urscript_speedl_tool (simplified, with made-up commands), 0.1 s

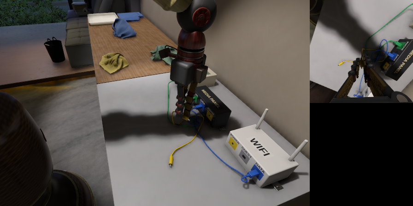R 86 362 409, -1 100 0, 65 1 76, 9. Camera 1175, 1 63 78, 100 -1 0

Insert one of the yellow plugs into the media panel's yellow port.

speedl(in_tool([-0.013, 0.039, 0.024, -0.02, -0.01, -0.64]), a=5)
rq_move(254)
